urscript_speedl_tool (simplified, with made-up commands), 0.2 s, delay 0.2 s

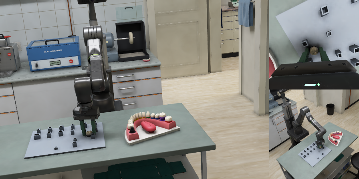R -266 664 1516, 0 100 0, -99 0 13, 37. Base. Camera 1567, -3 30 95, 100 8 0

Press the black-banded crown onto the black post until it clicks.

speedl(in_tool([0.001, 0.003, -0.006, 0.00, 0.00, 0.00]), a=5)
rq_move(255)
set_base([0.000, 0.000, 0.00])
